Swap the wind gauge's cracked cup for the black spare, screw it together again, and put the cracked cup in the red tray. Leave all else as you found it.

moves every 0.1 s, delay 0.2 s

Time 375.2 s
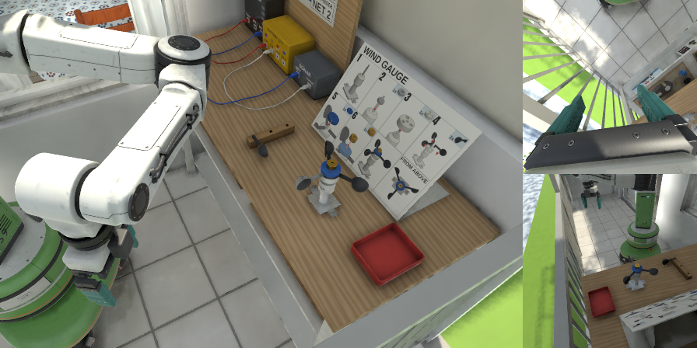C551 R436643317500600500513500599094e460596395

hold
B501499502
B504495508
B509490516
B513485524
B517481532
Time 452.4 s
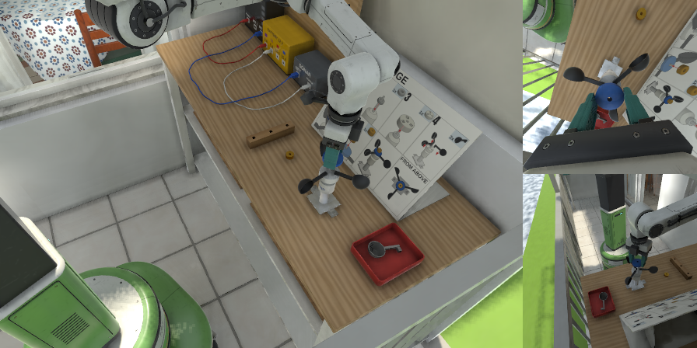C551 R539662398500600500542500591048e507587472

R500518500
R500515500
R500511500
R499506500
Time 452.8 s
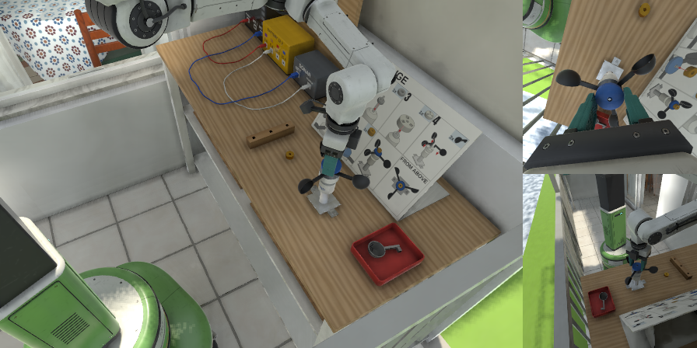C551 R539669398500600500542500591048e507591471

R499502500
Re501496500
hold
hold
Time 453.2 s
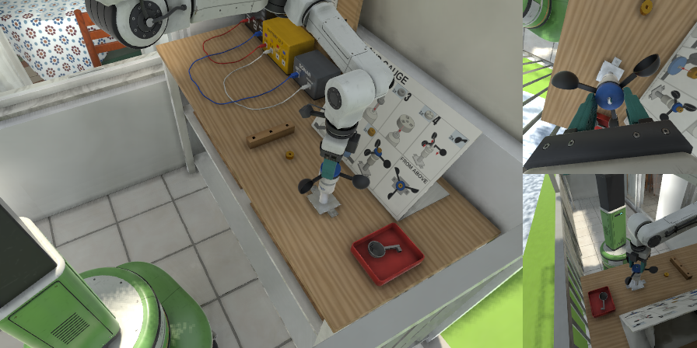C551 R539672398500600500542500591048e507593471

hold
R500500500500500500514
R500500500500500500513
hold
hold
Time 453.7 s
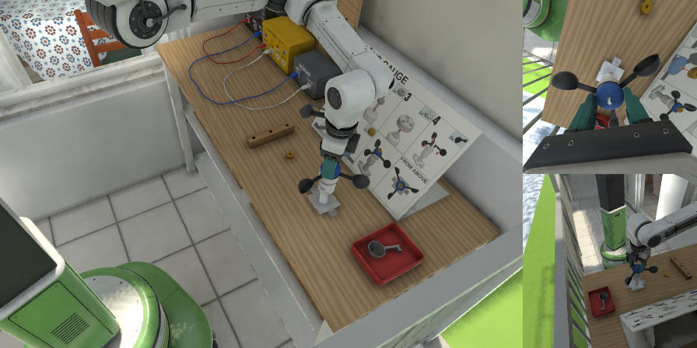C551 R539672398500600500543500591048e507592471

hold
hold
hold
hold
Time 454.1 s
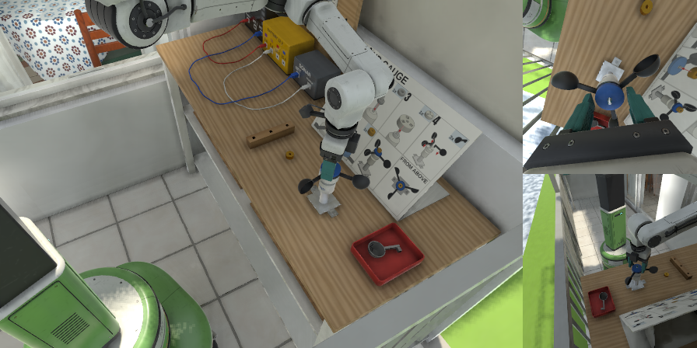C551 R539672398500600500542500591061e507592471

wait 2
R500491500
R498483503500499500481
R490481518500494500500
R482485535500486500500
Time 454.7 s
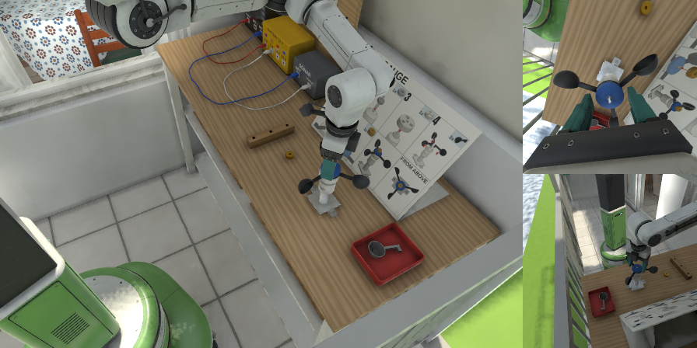C551 R539669398500600500542500591061e507592471

R475493549500474500500e458492541
R471503555500463500500e449497542
R471514556500458501500e444506539
R472523553500457501500
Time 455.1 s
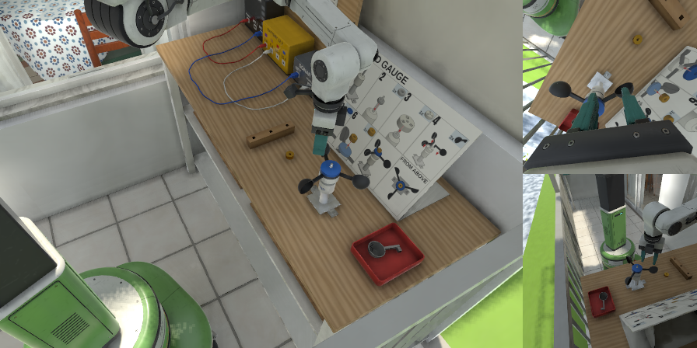C551 R531665414500600500516500599042e496588483

R476535544500458500500
R481543535500460500500
R488544523500469500500e472529504
R493539513501479500500e485523499
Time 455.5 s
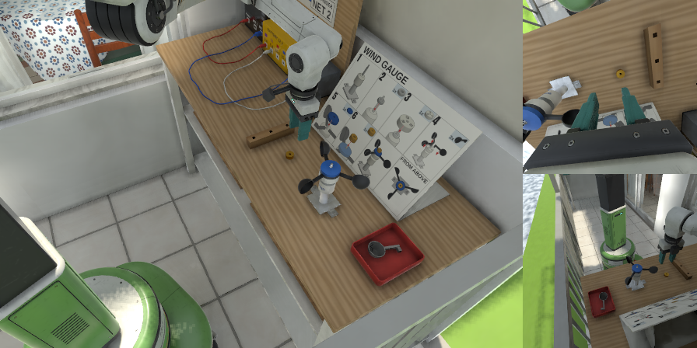C551 R521677434500600499456501590042e473594496

R497529506501489500500e494517497
R499520502
R500510501500499500500
R500504500
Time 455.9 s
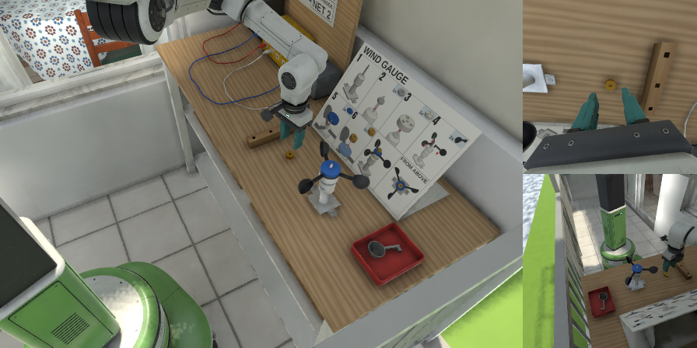C551 R518691440500600500433500574042e465605497

hold
hold
hold
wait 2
R500508500
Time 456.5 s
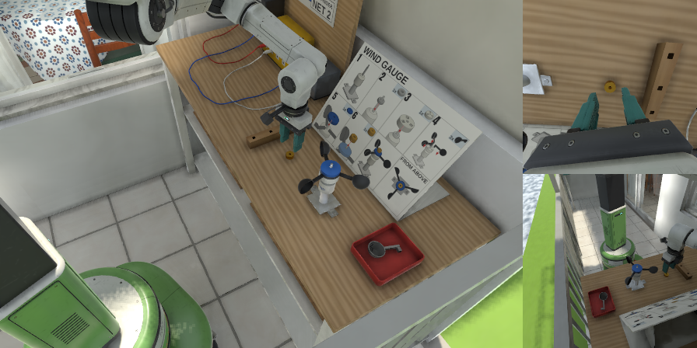C551 R518693440500600500433500574042e464607496

R500517500
R499524500
R500525500
R500521500e502510495
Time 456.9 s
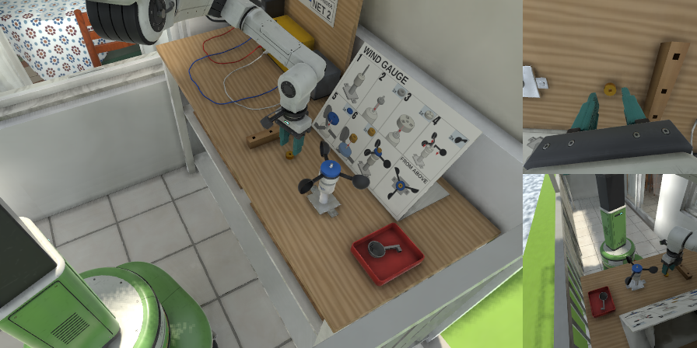C551 R518698440500600500433500574042e464609496

R500514500
R500506500
hold
R500500500
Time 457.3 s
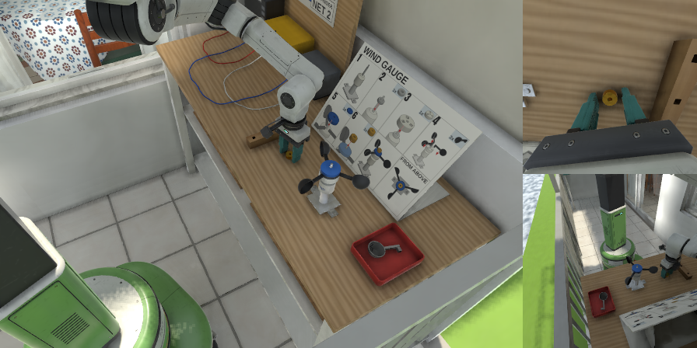C551 R518706440500600500433500574042e465614493

R500500500500500500460
R500500500500500500460
R500499500500500500460
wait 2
R499500500500500500466
hold
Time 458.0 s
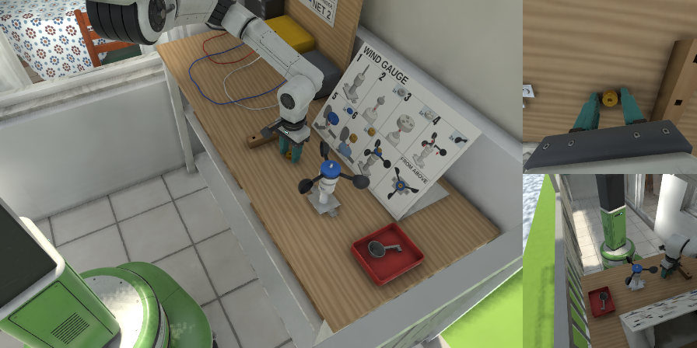C551 R518706440500600500433500574034e465614493

hold
R500500500
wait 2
R500491500
R500480499500499500500
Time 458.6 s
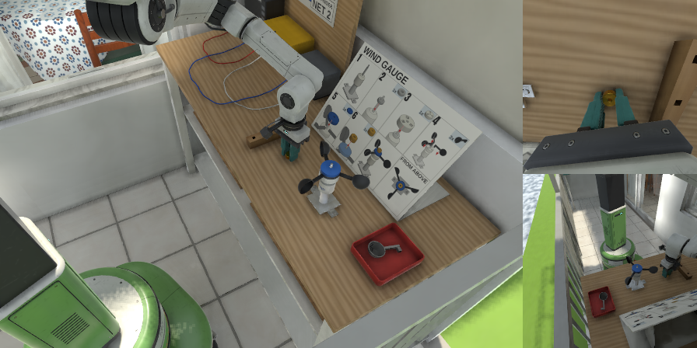C551 R518706440500600500433500574023e464614494

R501463498500494500500e500482507
R503448495500487500500e502477508
R507440488500477500500e507480505
R510439480500468501500e516486499
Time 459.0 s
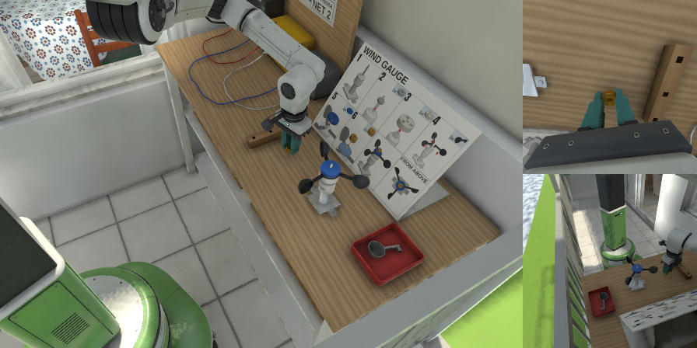C551 R518695439500600500429500570023e464610495

R516445470500464501500e529492491
R521453460500463500500e541497483
R525465450500464500500e551504473
R527476445500465500500e555507465
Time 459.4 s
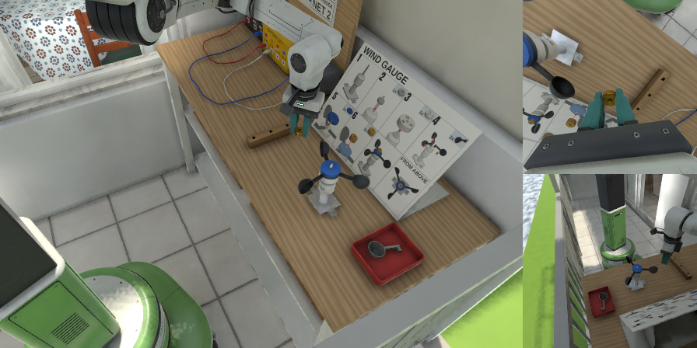C551 R523671430500600500405500532023e470603495

R528487444500469500500e552508461
R526494448500475500500e545508460
R520499461500485499500e532506468
R513500475500494499500e519503480
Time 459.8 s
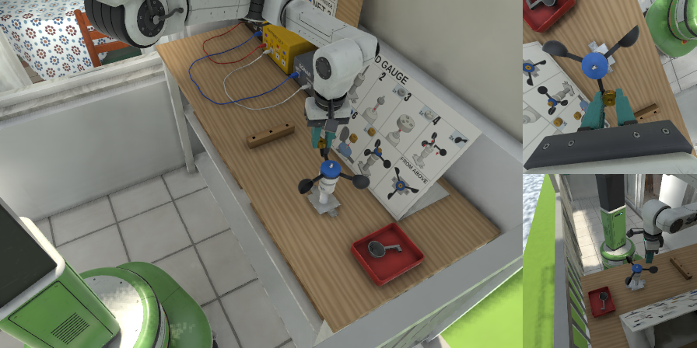C551 R534662407499600500401499485023e492605482

R506500488e508501491
hold
hold
hold
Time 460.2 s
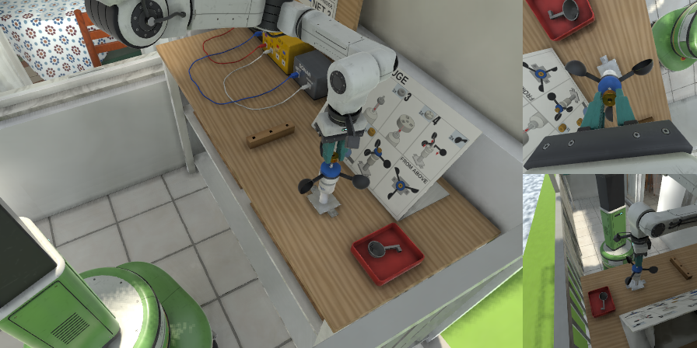C551 R539662398500600500403500476023e502607472

R500499500
R500501499
R500506499
R500510499
R500510500
R500509500
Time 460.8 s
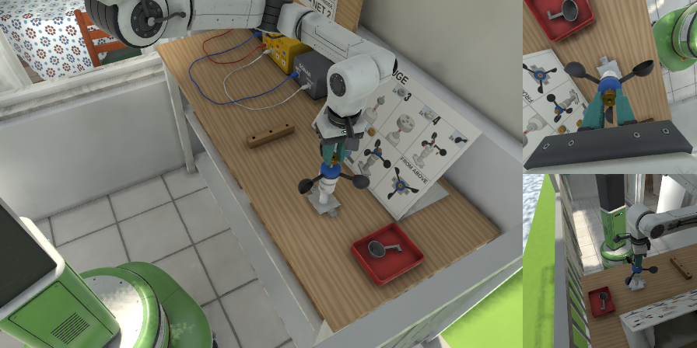C551 R539664398500600500403500476023e502607471

R500508500
R500506500
hold
hold
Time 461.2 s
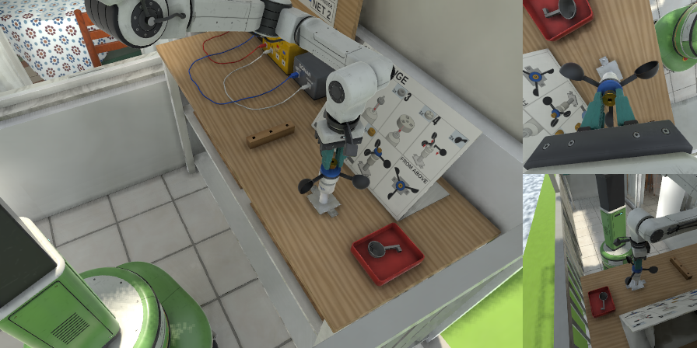C551 R539668398500600500403500476023e501610471

R500501499500510500500
R500501500499522500500e502492502
R500501500499538500500
R500501500500550500500
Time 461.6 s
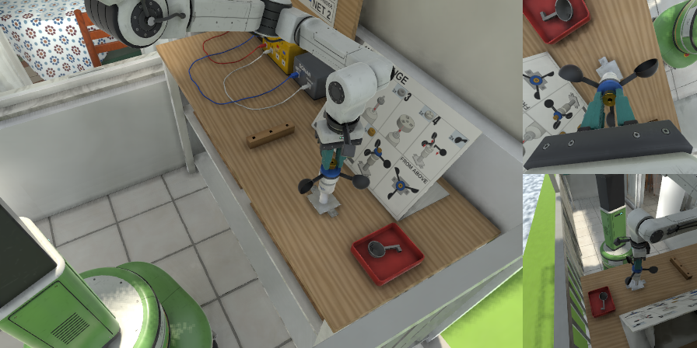C551 R539668398500600500401500485023e501609471

R500501500500556500500e506484501
R500501500500558500500
R500501500500558500500e505484501
R500501500500558500500
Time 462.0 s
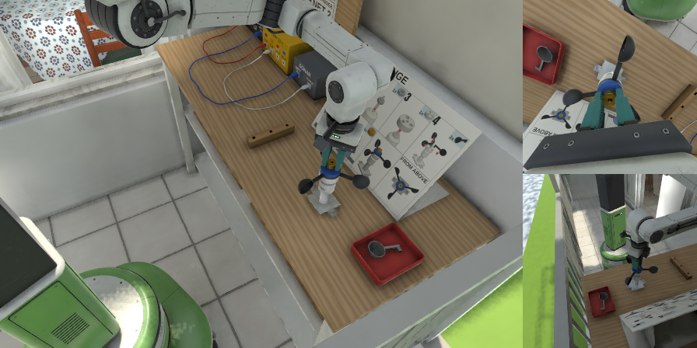C551 R539668398500600500415500553023e503604472

R500501500500558500500e505486499
R500501500500558500500
R500501500500558500500e504487500
R500501500500558500500
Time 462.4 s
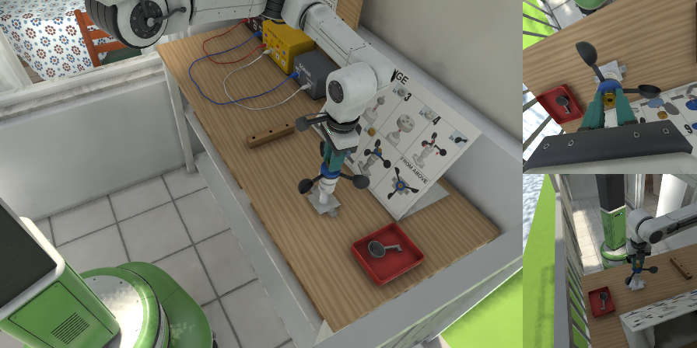C551 R539668398500600500492500600023e505597472

R500501500500558500500e504489498
R500501500500558500500
R500501500500558500500e503487500
R500501500500558500500
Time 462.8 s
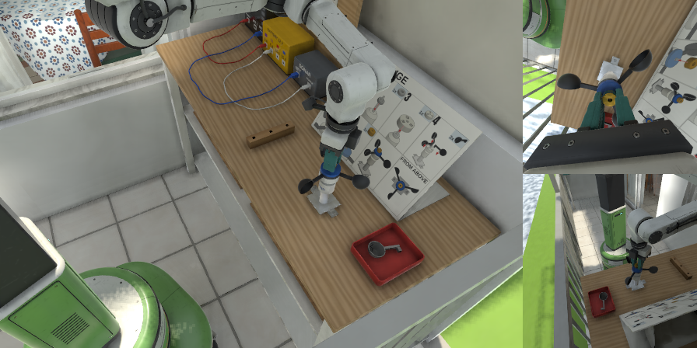C551 R539668398500600500560500580023e506593472

R500501500500558500500
R500501500500558500500e502493499
R500501500500558500500e503491498
R500501500500558500500
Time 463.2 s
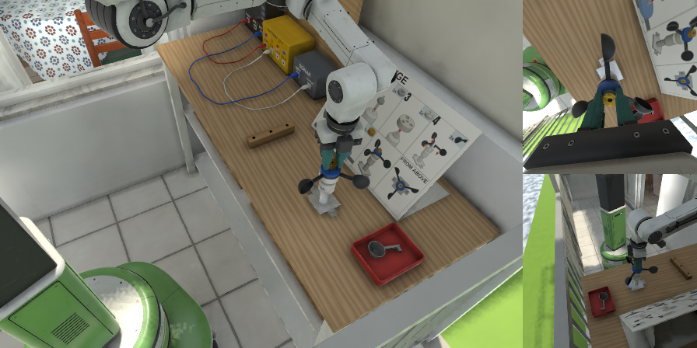C551 R539668398500600500600500509023e507589471

R500500500500558500500e502492499
R500500500500558500500
R500499500500558500500e502490499
R500498500500557500500
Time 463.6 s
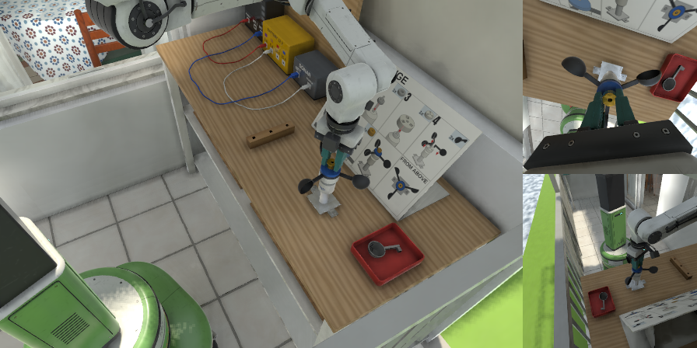C551 R539668398500600500574500433023e508586471

R500497500500557500500e502492498
R500497500500558500500
R500496500500558500500e501490500
R500495500500555500500e501492499
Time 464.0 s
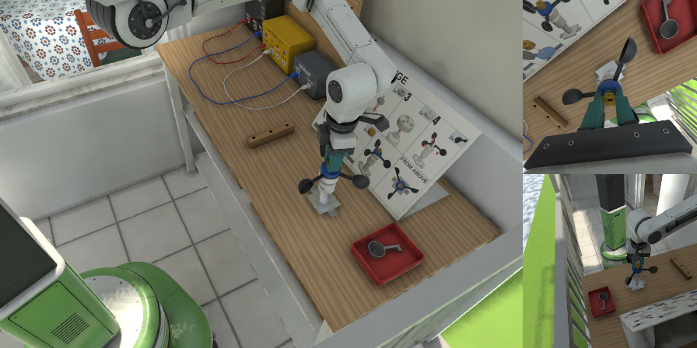C551 R539668398500600500500500400023e509583470

R500495500500544500500e501493499
R500495500500531500500e501493499
R500495500500517500500e500496500
Re500496500
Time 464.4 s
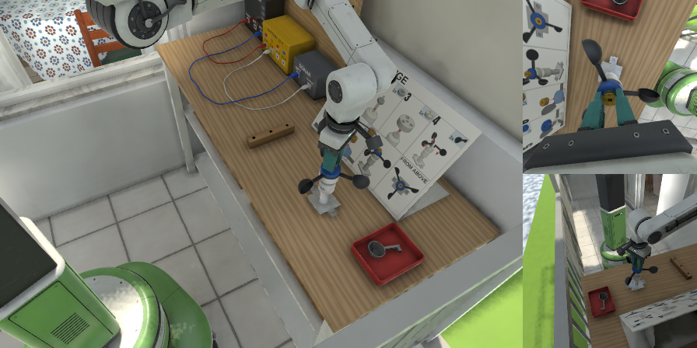C551 R539668398500600500435500424023e509581470

hold
hold
hold
R500495500500500500514
